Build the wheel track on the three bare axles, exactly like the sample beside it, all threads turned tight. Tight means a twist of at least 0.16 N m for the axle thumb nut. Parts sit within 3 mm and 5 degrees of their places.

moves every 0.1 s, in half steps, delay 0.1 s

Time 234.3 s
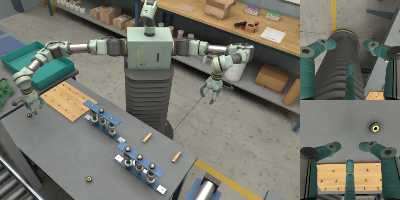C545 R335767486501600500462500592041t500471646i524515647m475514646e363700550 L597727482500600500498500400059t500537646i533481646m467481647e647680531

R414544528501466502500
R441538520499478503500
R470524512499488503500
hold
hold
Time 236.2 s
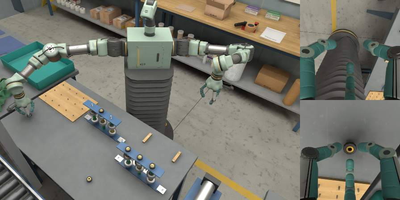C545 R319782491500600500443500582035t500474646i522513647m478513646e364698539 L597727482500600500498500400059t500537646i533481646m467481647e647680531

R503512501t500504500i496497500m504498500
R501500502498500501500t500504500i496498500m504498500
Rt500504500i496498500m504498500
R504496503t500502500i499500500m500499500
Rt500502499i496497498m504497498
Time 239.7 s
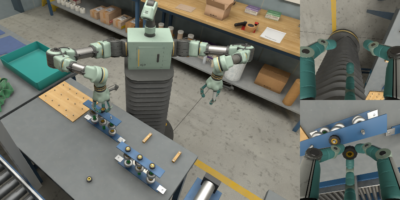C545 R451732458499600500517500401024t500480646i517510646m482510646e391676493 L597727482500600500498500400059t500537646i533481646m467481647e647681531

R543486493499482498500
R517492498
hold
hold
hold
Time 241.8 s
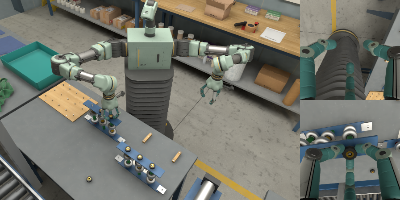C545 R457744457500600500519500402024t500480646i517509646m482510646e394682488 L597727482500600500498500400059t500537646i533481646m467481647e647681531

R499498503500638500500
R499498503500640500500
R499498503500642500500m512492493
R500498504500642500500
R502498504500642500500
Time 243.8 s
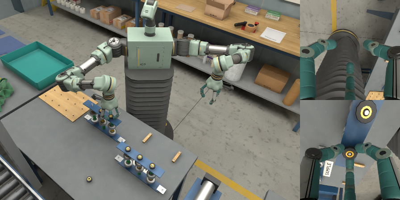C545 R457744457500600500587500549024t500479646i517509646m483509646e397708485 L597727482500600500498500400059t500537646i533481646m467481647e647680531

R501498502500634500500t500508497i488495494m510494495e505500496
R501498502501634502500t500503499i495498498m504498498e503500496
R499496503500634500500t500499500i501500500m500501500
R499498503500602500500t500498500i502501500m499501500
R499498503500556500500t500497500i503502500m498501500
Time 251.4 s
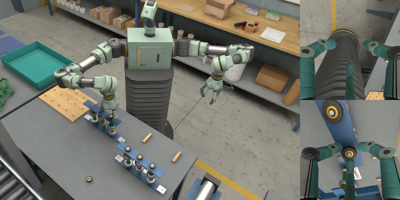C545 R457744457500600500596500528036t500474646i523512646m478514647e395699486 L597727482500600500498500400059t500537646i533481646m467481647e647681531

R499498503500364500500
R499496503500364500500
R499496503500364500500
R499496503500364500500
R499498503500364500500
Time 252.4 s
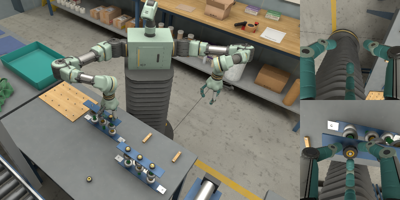C545 R457744457500600500428500569036t500474646i523512646m478514647e394686487 L597727482500600500498500400059t500537646i533481646m467481647e647681531

R500496500500364500500
R499496503500364500500
R499498503500364500500
R499498503502364499500
R499498503502364499500t500501500i499500500m502498499
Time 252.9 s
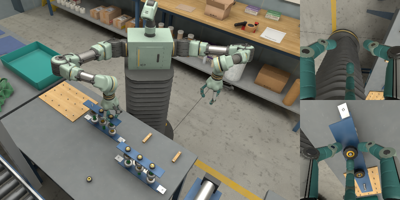C545 R457744457499600500402499482036t500474646i523512646m478514647e394682488 L597727482500600500498500400059t500537646i533481646m467481647e647681531

R500496500500364500500t500505500i496498500m505497499
R499498503499364498500m504497500
R499498503500364500500t500505500i496498500m504498500
R499498503500368500500t500505500i496498500m499500500
R501498502500434500500t500505500i496498500
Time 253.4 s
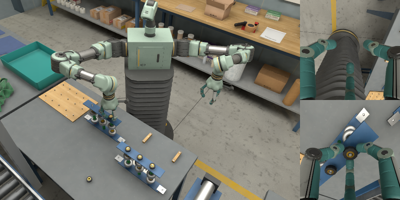C545 R457744457500600500466500406028t500479646i519511646m480511647e394678488 L597727482500600500498500400059t500537646i533481646m467481647e647681531

R501498502500526500500t500502499i497498499m505498498
R498498501500606500500t500505497i493495496m512494495
R498498501500638500500t500506496i492495495m514493494
R498498501500646500500m511493495
R499496503500646500500t500507497i490497496m510492495
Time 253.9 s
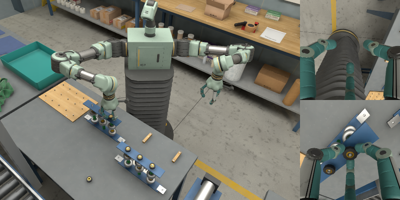C545 R457744457500600500442500419024t500481646i518509646m482512646e394680488 L597727482500600500498500400059t500537646i533481646m467481647e647681531

R499496503500646500500t500509496i488497495m511491494
R499496503498646501500t500510496i487496494m512490494
R499496503498646501500i486496494
R500496504498646501500
R500496504500646500500
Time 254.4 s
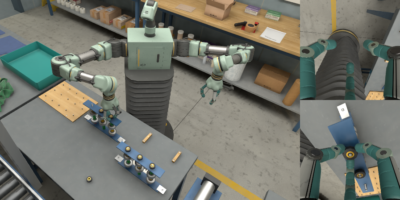C545 R457744457500600500402500517024t500481646i518509646m482511646e394685487 L597727482500600500498500400059t500537646i533481646m467481647e647681531

R500498504500646500500
R500498504500646500500
R500496504500646500500
R500496504500646500500
R502498504500646500500
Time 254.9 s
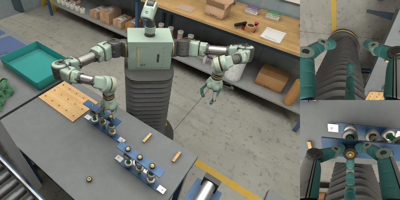C545 R457744457500600500462500593024t500481646i518509646m483511646e394689487 L597727482500600500498500400059t500537646i533481646m467481647e647681531

R502498504500646500500
R502496504500646500500i486497494m511490494
R502496504500646500500
R502498504500646500500
R502498504500646500500
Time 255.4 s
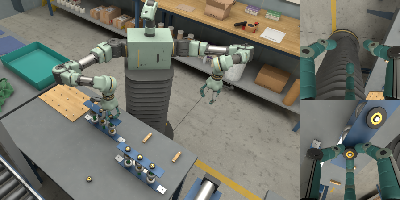C545 R457744457500600500567500574024t500480646i517509646m482510646e394696487 L597727482500600500498500400059t500537646i533481646m467481647e647681531

R502496504500646500500
R503496501500646500500
R503496501500646500500t500509496i489497495m511492494
R501498502500646500500t500504498i495498498m505496498e516542492
R501498502500644500500t500499500i501500500m500501500
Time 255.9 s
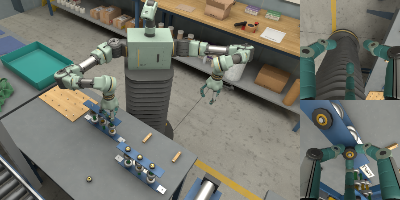C545 R457744457500600500596500472024t500480646i517510646m481509646e395703486 L597727482500600500498500400059t500537646i533481646m467481647e647681531

R501498502500610500500t500498500i502501500m499501500
R501498502500560500500t500497500i502502500m498501500
R499498503500520500500t500497500i503502500m497501500
hold
hold
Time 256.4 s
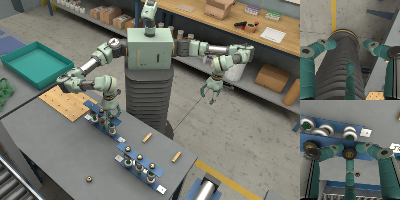C545 R457745457500600500554500416030t500477646i519511646m479512647e397709485 L597727482500600500498500400059t500537646i533481646m467481647e647681531

R498498501500452500500t500499500i501501500
R498498501500406500500t500499500i501501501
R498496501500372500500m500501500
R499496503500366500500
R499496503500364500500i501501500
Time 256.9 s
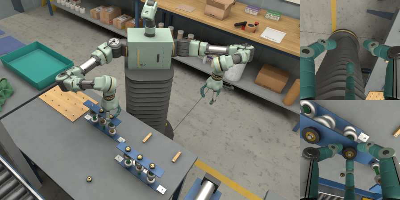C545 R457745457500600500585500447034t500475647i522512647m478512647e396706485 L597727482500600500498500400059t500537646i533481646m467481647e647681531

R499498503500364500500
R499498503500364500500
R499498503500366500500
R499498503500366500500
R499498503500366500500
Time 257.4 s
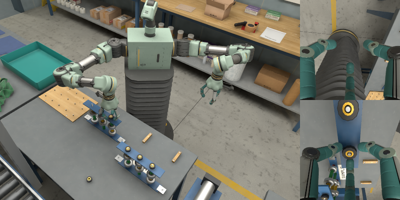C545 R457744457500600500589500546035t500475647i523513647m478513647e394698486 L597727482500600500498500400059t500537646i533481646m467481647e647681531

R499498503500364500500
R498496501500364500500
R498496501500364500500
R499496503500364500500
R499498503500364500500
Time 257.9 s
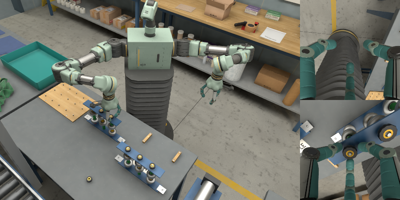C545 R457744457500600500494500600036t500475647i523513647m478513647e394690487 L597727482500600500498500400059t500537646i533481646m467481647e647681531

R499498503500364500500
R499498503502366499500
R499498503500366500500
R499498503500364500500
R499498503499364498500
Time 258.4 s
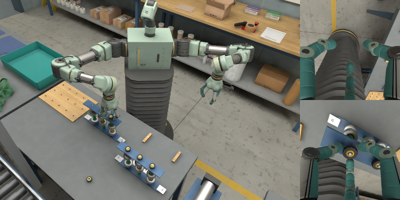C545 R457744457500600500416499555036t500475647i523513647m478513647e394686487 L597727482500600500498500400059t500537646i533481646m467481647e647681531

R498496501500364500500
R498498501500366500500
R498498501500364500500
R501498502502364499500t500504500i496498500m504497500
R499498503500364500500t500505500i496497500m505497500
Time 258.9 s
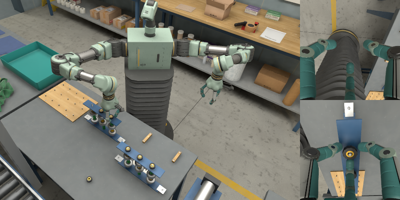C545 R457744457500600500411500455036t500475647i523513647m478513647e394681488 L597727482500600500498500400059t500537646i533481646m467481647e647681531

R499496503500364500500t500505500i496497500m505497500
R499498503500364500500t500505500i495497500m505497500
R499496503500380500500t500500499i495497500m501500499
R501498502500460500500t500503498i496498498m505498497
R499498503500552500500t500507497i492495496m511495495
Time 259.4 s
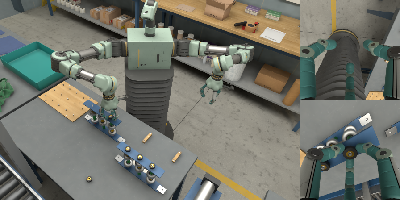C545 R457744457500600500499500400027t500479647i518511648m481510648e395676489 L597727482500600500498500400059t500537646i533481646m467481647e647681531

R499498503500622500500t500510496i489493493m515493493
R499498503500644500500t500508498i491495496m512493495
R499498503500646500500t500508497i490495495
R499496503500646500500t500509497i488494494m512491494
R499496503500646500500t500510496i487494493m513490493
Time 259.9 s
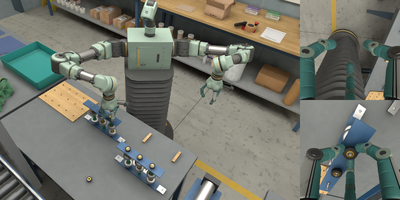C545 R457745457500600500429500430024t500480646i518509647m483511647e394680488 L597727482500600500498500400059t500537646i533481646m467481647e647681531

R501498502498646501500i486494493
R499498503498646501500t500510495m513490493
R499496503498646501500i486494493
R499496503500646500500
R499496503500646500500
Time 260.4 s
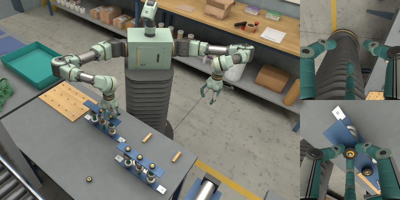C545 R457745457500600500406500533024t500480646i518509646m483510647e394685488 L597727482500600500498500400059t500537646i533481646m467481647e647681531

R499496503500646500500
R499496503500646500500
R499496503500646500500
R499496503500646500500
R499496503500646500500
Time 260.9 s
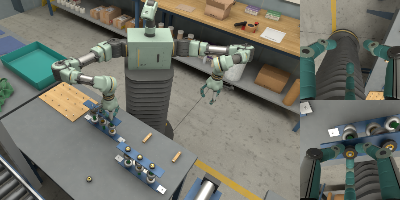C545 R457745457500600500489500599024t500480646i518509646m483510647e393691487 L597727482500600500498500400059t500537646i533481646m467481647e647681531

R499496503500646500500m513490493
R500496504501646502500
R502496504501646502500
R501496502501646502500
R499496503500646500500
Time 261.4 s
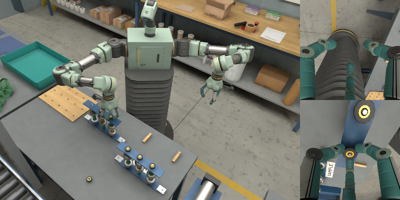C545 R457745457500600500585500553024t500480646i517509646m483510647e394698486 L597727482500600500498500400059t500537646i533481646m467481647e647681531

R499496503500646500500
R499496503500646500500t500508497i490496495m510492495
R499496503500646500500t500503499i497498499m504497499
R499496503500636500500t500499500i501500500m499500500
R499496503500596500500t500498500i502501500m498501500
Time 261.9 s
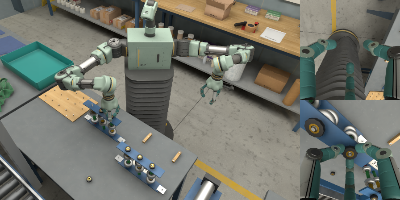C545 R457745457500600500578500437025t500480646i518510646m482510647e396706486 L597727482500600500498500400059t500537646i533481646m467481647e647681531

Rt500497500i502502500m497501500
Rt500496500i503502500m497501500
R501498502m498501500
Rt500499500m498501499
R499498503500492500500t500499500i501501500
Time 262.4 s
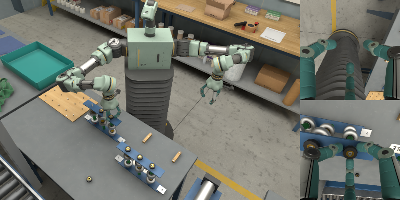C545 R457744457500600500555500416033t500475647i521512647m479512647e397708485 L597727482500600500498500400059t500537646i533481646m467481647e647681531

R499498503500452500500
R499498503500406500500m499501500
R499498503500372500500i500501500
R499498503500362500500
R499498503500360500500e497474499
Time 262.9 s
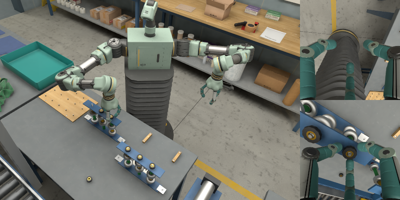C545 R457744457500600500586500449035t500474647i522512647m477513647e396704485 L597727482500600500498500400059t500537646i533481646m467481647e647681531

R501498502500360500500
R499498503499360498500
R498494501499360498500
R499496503499358498500
R499498503500358500500
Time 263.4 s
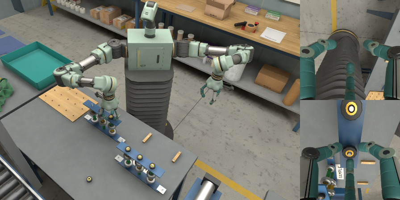C545 R457744457500600500579500561036t500474647i522513647m477513647e394696486 L597727482500600500498500400059t500537646i533481646m467481647e647681531

R499498503500360500500
R498498501500360500500
R501498502500360500500
R499498503500358500500
R499498503500360500500
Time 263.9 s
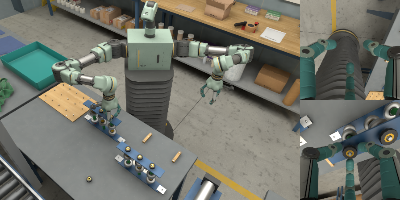C545 R457745457500600500494500600036t500474647i522513647m477513647e394691487 L597727482500600500498500400059t500537646i533481646m467481647e647681531

R499498503499360498500
R499498503499360498500
R499496503499358498500
R499496503500358500500
R498496501500360500500
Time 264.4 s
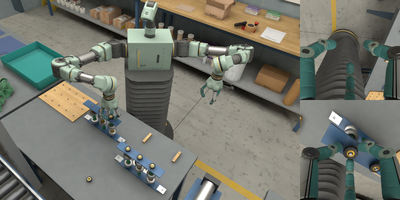C545 R457745457500600500409500541036t500474647i522513647m477513647e394686488 L597727482500600500498500400059t500537646i533481646m467481647e647681531

R500498500500360500500
R498498501500360500500t500504500i496498500m504498500
R499498503500358500500t500505500i496497500
R499498503500360500500t500505500i496497500m504498500
R499498503500360500500t500505500i496497500m504497500
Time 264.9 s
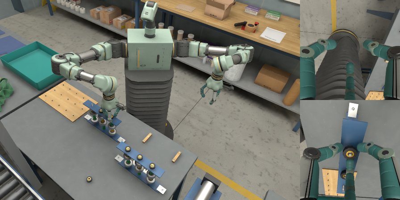C545 R457744457500600500421500439030t500477647i520512647m480512647e394681488 L597727482500600500498500400059t500537646i533481646m467481647e647681531

R499498503500376500500t500505500i499500500m501500500
R499498503500454500500t500504498i494497497m506497497
R499498503500548500500t500510494i486491492m515493492
R498498501500616500500t500517491i478486486m524488486
R498496501500638500500t500518490i476486485m524486485
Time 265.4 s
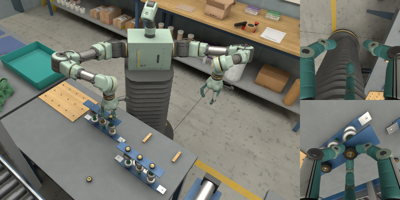C545 R457745457500600500468500405025t500481646i518510646m482511646e395678488 L597727482500600500498500400059t500537646i533481646m467481647e647681531

R501496502500642500500t500517491i476488486m522486486
R501496502498642501500
R499496503498642501500i476489486
R499496503498642501500
R499494503500642500500
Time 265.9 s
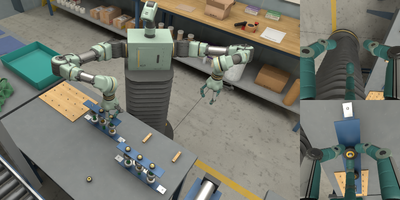C545 R457745457499600500400499493023t500481646i517509646m483510646e394684488 L597727482500600500498500400059t500537646i533481646m467481647e647681531

R499496503500642500500
R500496504499642498500
R500494504498642501500
R500494504500642500500
R502494504500642500500
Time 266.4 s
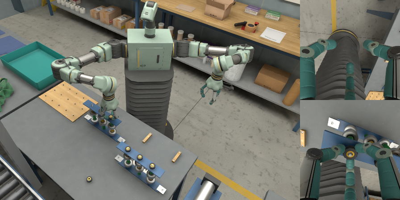C545 R457745457500600500448500585023t500481646i517509646m483510646e394690487 L597727482500600500498500400059t500537646i533481646m467481647e647681531

R502494504500642500500
R502494504500640500500
R502494504500640500500
R502494504500642500500
R502494504500642500500i475490486m521486487
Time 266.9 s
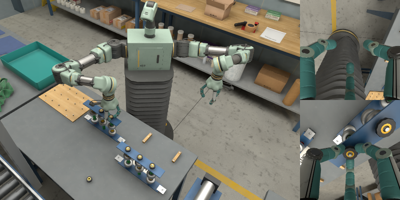C545 R457745457500600500551500586023t500481646i517509646m483510646e394696486 L597727482500600500498500400059t500537646i533481646m467481647e647681531

R502494504500640500500
R502494504500628500500
R502494504500614500500
R502494504500606500500i474492486m520484487
R502494504500604500500t500518491i473494486m518481487
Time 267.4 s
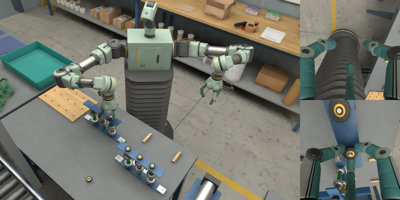C545 R457745457500600500599500512023t500481646i519507646m485513646e395701486 L597727482500600500498500400059t500537646i533481646m467481647e647681531

R503494501498604501500i474498487m517478486
R502494499500602500500i473502487m515474486
R503494501500602500500
R502494499500598500500i473506488m514472486
R499496498500570500500m513470485
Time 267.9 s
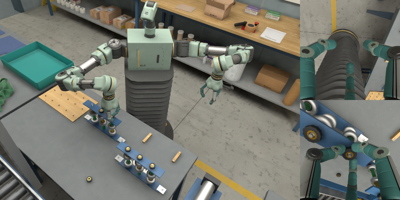C545 R457745457500600500574500433022t500481646i516502644m487517646e396707485 L598727482500600500498500400059t500537646i533481646m467481647e647681531

Rt500514494i481501492m512477489
Rt500505498i495501498m505492497
Rt500499500i504498501m499500500
Rt500498499i505499500m498501500
R493498499498500501500t500498499i504501500m496501500
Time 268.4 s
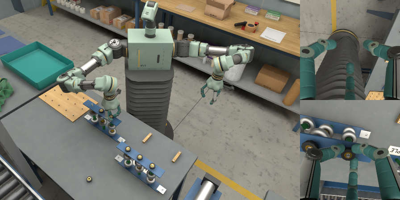C545 R458744457500600501557500418024t500479646i516504645m487519646e397708485 L598727482500600500498500400059t500537646i533481646m467481647e647681531

Rt500497499i504502500m495501500
R496498502t500494500i506507501m492499500
Ri507509502m493497501
Rt500497501i504508501m494496501
Ri501504501
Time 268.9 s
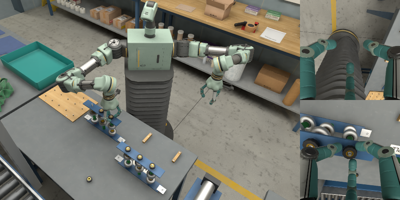C545 R457744457500600500557500418037t500473646i523509646m479518646e397708485 L597727482500600500498500400059t500537646i533481646m467481647e647681531

Rm498498500
hold
hold
R499484503t500499500i500501500m499500500 Le501492497
R499468503
R499446503
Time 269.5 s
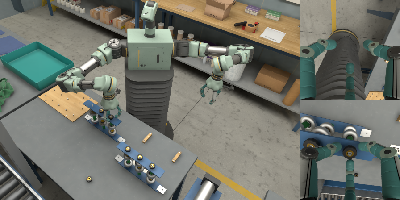C545 R457743457500600500557500418040t500472646i524514647m476514646e397708485 L597727482500600500498500400059t500537646i533481646m467481647e647681531

R499440503
R501438502
R501448502
R499468503
R498484501
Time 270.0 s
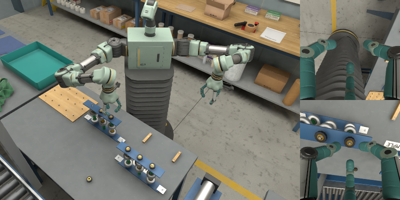C545 R457732457500600500557500418041t500471646i524514647m475514646e397699484 L597727482500600500498500400059t500537646i533481646m467481647e647680531

hold
hold
hold
hold
B504505500
B511513500
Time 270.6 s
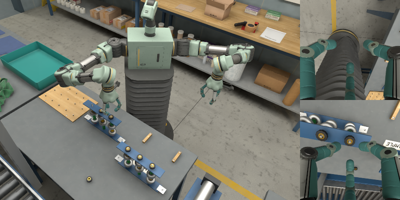C545 R457731457500600500557500418041t500471646i524514647m475514646e397697483 L597727482500600500498500400059t500537646i533481646m467481647e647680531

R503498501 B520523501
B527531501
B534539502
B539546502
B543550502
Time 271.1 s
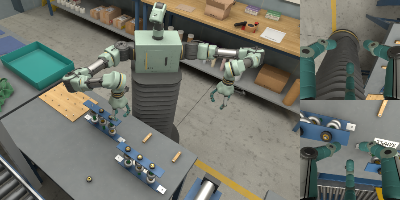C545 R472731445500600500557500418041t500471646i524514647m475514646e411697473 L613727471500600500499500400059t500537646i533481646m467481647e659680522

B545552502
B546553502
B545552502
B542549502
B537544502
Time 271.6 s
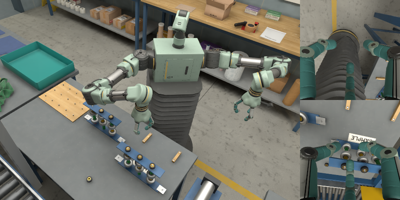C545 R502731425500600500558500418041t500471646i524514647m475514646e439697453 L642727451500600500499500400059t500537646i533481646m467481647e688680503

B532537501
B526529501
B518520501
B509511501
hold
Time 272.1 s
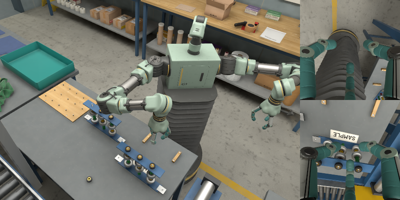C545 R519731412499600500558501419041t500471646i524514647m475514646e458697439 L659727439500600500500500400059t500537646i533481646m467481647e707680490

hold
hold
hold
hold
hold
